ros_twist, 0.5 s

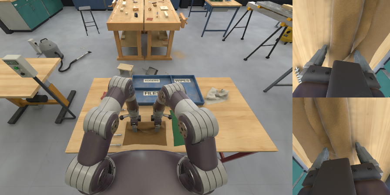R 405 -81 822, -8 0 -100, 100 1 -8, 88. L 399 84 824, -9 0 -100, -100 -1 9, 88. Base. Head 0 52. Camera 19 0 1668, 61 0 -79, 0 -100 0

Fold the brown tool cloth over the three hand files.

right_twist: {linear: {x: 0.000, y: 0.000, z: -0.010}, angular: {x: 0.00, y: 0.00, z: 0.00}}
right_gripper: {position: 0.088}
left_twist: {linear: {x: 0.000, y: 0.000, z: -0.009}, angular: {x: 0.00, y: 0.00, z: 0.00}}
left_gripper: {position: 0.088}
cmd_vel: {linear: {x: 0.000, y: 0.000}, angular: {z: 0.000}}
head: {pan: 0.00, tilt: 0.00}
